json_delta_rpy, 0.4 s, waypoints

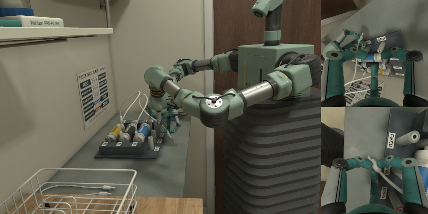R 443 -206 63, 20 37 -91, 71 -70 -13, 13, tips 0 -14 131, 14 6 131, -13 7 130. L 504 -104 174, -13 -41 -90, 28 86 -43, 32, tips 0 24 133, 21 -13 132, -21 -13 133. Base. Camera 777 1004 552, -23 -93 -27, -96 26 -6

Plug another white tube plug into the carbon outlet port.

{"right": {"position": {"x": 21.3, "y": -59.0, "z": 46.0}, "rotation": {"roll": -8.3, "pitch": -11.8, "yaw": 16.7}, "grip": 0.00, "thumb": {"thumb_x": 0.0, "thumb_y": -0.3, "thumb_z": -0.1}, "index": {"index_x": -12.0, "index_y": 0.0, "index_z": -7.0}, "middle": {"middle_x": 9.9, "middle_y": -0.7, "middle_z": -6.7}}, "left": {"position": {"x": 0.1, "y": -0.1, "z": -0.1}, "thumb": {"thumb_x": 0.0, "thumb_y": 0.1, "thumb_z": 0.0}, "index": {"index_x": 0.0, "index_y": 0.1, "index_z": -0.1}, "middle": {"middle_x": 0.1, "middle_y": 0.3, "middle_z": -0.1}}, "base": {"forward": 0.1, "left": 0.0, "turn_left": 0.0}}
